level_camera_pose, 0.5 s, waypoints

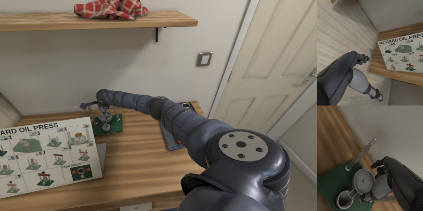R -340 581 588, 0 100 0, -58 0 81, 60, tips 15 -5 125, 15 98 126, 6 43 72, -10 40 63, -21 40 57. L -543 240 75, 0 100 0, 73 0 -68, 96, tips 15 12 123, 21 -106 124, 4 -106 125, -13 -107 122, -28 -104 102. Base. Head -47 41. Camera 668, 0 66 75, 100 0 0
R415645397500600500442500581060t500500500i500500500m500500500r500500500l500500500 L364560269500600500573500432096t500500500i500500500m500500500r500500500l500500500 B500500500 E500500

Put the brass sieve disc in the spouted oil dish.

R415633397500600500445500584041t500513500i500484500m500500502r500500502l500499503 E501500
